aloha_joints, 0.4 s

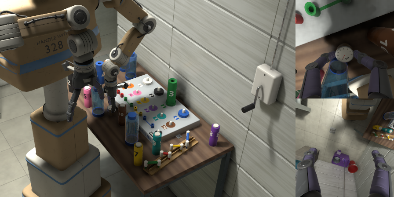R joints 124 21 -103 102 -84 31 79, 367 -181 546, 0 0 -100, 0 100 0, 126, tips 0 -74 146, 0 74 147. L joints 22 48 -124 97 5 -45 -107, 19 328 46, 0 0 -100, 82 -58 0, 36, tips 0 26 145, 0 -26 145. Torso joints 740. Base. Camera 1145 -931 1410, -46 64 -61, 79 61 4
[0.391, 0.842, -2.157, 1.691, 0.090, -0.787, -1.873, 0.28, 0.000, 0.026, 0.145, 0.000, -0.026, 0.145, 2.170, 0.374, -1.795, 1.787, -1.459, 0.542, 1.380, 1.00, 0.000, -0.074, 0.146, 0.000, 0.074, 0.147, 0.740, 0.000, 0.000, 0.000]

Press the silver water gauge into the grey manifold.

[0.403, 0.876, -2.164, 1.749, 0.099, -0.813, -1.888, 0.16, 0.000, 0.001, 0.135, 0.000, 0.011, 0.128, 2.170, 0.374, -1.795, 1.787, -1.459, 0.542, 1.380, 1.00, 0.000, -0.074, 0.146, 0.000, 0.074, 0.147, 0.740, 0.000, 0.000, 0.000]
